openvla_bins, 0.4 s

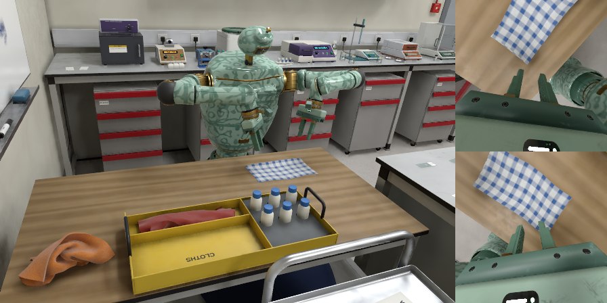R 125 -22 1342, 27 92 30, -40 39 -83, 30. L 326 -69 1424, -24 94 25, -72 -34 60, 31. Base. Camera 1462, 5 -90 -44

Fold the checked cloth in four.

149 127 120 126 173 148 77 151 112 123 126 90 112 82 128 128 128
